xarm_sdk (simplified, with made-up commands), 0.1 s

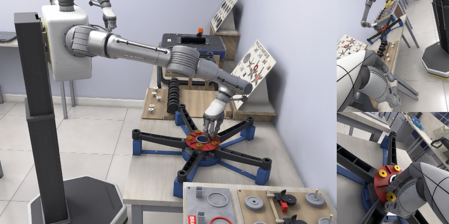R 574 -443 872, 0 -1 -100, -92 -38 0, 17, tips 16 33 134, 26 67 136, 6 66 135, -11 45 61. L 365 579 1092, 0 0 -100, -17 99 0, 4, tips 17 -36 122, 19 -66 124, 7 -47 80, -11 -43 71. Base. Camera -117 -1516 1620, 36 81 -46, 92 -38 4
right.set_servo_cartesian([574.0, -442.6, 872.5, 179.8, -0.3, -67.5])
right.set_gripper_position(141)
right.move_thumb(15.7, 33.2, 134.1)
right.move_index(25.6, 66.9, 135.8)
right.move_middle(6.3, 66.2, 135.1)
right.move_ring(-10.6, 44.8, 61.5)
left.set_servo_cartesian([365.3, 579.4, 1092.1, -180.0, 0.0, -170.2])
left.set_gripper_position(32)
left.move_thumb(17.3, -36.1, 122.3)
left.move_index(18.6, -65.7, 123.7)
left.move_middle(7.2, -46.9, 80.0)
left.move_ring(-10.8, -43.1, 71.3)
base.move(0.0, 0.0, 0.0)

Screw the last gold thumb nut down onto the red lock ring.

right.set_servo_cartesian([575.5, -443.9, 871.9, 180.2, -0.3, -95.5])
right.set_gripper_position(19)
right.move_thumb(15.7, 48.2, 130.1)
right.move_index(24.6, 56.7, 132.8)
right.move_middle(6.1, 60.2, 133.1)
right.move_ring(-10.6, 45.8, 60.5)
left.set_servo_cartesian([365.3, 579.5, 1092.1, -179.9, 0.0, -170.2])
left.set_gripper_position(30)
left.move_thumb(17.1, -36.0, 122.3)
left.move_index(18.3, -65.3, 123.6)
left.move_middle(7.1, -47.0, 80.3)
left.move_ring(-10.8, -43.3, 71.0)
base.move(-0.1, 0.0, 0.0)
